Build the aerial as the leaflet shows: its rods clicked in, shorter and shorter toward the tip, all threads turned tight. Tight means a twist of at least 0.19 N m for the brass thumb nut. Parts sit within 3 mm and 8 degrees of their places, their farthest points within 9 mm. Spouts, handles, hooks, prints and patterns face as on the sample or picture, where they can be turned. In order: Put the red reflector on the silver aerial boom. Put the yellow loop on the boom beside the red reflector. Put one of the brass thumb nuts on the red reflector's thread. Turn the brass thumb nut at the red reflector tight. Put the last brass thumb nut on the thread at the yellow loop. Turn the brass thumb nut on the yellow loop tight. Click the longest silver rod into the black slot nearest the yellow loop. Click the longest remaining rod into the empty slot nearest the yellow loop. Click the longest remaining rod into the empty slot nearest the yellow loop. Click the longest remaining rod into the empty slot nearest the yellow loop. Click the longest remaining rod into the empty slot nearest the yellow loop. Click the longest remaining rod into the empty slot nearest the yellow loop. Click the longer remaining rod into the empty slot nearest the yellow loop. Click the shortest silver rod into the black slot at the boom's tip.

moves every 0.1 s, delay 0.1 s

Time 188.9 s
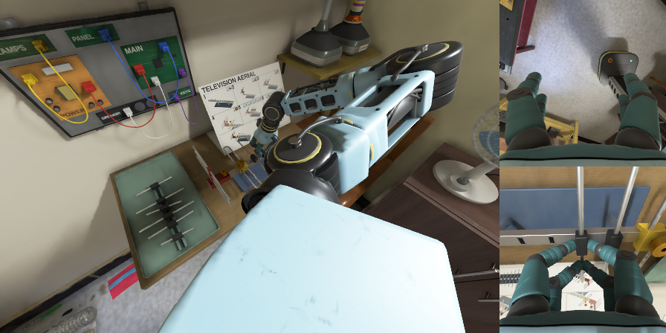C552 R511629374484597516418496443010t518486629i519512630m481504631r481495631e574537326 L396576158500600500541500591112t519566631i519434631m481434631r481566631e449554114 E434552

Rt500495500i500504500m500505500r500495500
Rt500490501i500508500m500515500r500486500
Rt500492501m500514500
Rt500497501i500505500
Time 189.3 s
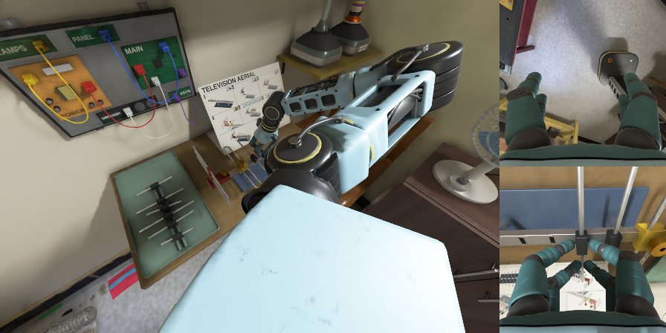C552 R511629374484597516418496443020t518480629i519517631m481510631r481489631e574537327 L396576158500600500541500591112t519566631i519434631m481434631r481566631e449554115 E434552

Rt500503501
R500499500t500503501
hold
hold
